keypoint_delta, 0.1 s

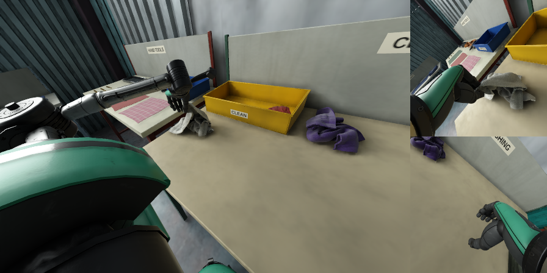R 503 240 -122, -1 100 0, 68 0 74, 59, tips 15 10 124, 21 84 126, 4 84 126, -12 85 122, -28 87 109. L -124 254 521, -9 97 24, 38 26 -89, 0, tips 14 -38 125, 19 -53 126, 4 -50 126, -12 -47 122, -28 -49 109. Base. Head 49 31. Camera 1241, -9 62 78, 99 15 0

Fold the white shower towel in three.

R500500500503500503497500497t500500500i500500500m500500500r500500500 L502489493502500503503496512t504475490i500516494m501508496r500500500l500500500 B500500500 E499500
